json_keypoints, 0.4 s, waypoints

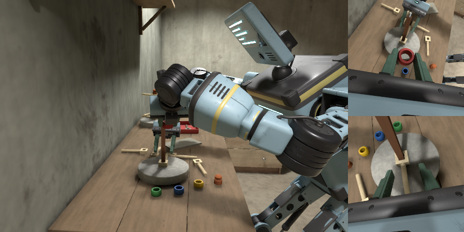R 570 -88 857, 24 72 -65, 95 -31 0, 53. L 586 124 1024, -5 -76 -65, -100 6 0, 33. Base. Camera 705 885 1225, -17 -96 -23, -98 18 0
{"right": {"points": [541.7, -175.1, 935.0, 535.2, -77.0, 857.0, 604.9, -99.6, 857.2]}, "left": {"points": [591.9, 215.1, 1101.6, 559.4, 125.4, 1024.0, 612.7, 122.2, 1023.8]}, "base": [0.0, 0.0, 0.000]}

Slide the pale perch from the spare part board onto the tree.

{"right": {"points": [571.7, -328.1, 942.5, 565.6, -229.6, 865.0, 635.3, -252.2, 865.4]}, "left": {"points": [587.8, 105.7, 1103.5, 559.1, 15.8, 1025.9, 604.7, 13.0, 1025.7]}, "base": [0.1, 0.0, 0.000]}
